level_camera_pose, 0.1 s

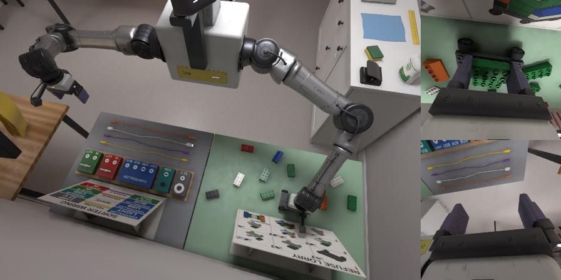R -574 675 522, 0 100 0, -97 0 23, 94. L 304 1052 160, 0 100 0, -95 0 32, 62. Camera 1110, -6 90 43, 100 7 0
R357669381500600500403500523094 L576763290500600500405500532062

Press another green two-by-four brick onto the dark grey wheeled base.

L576764290500600500405500532052
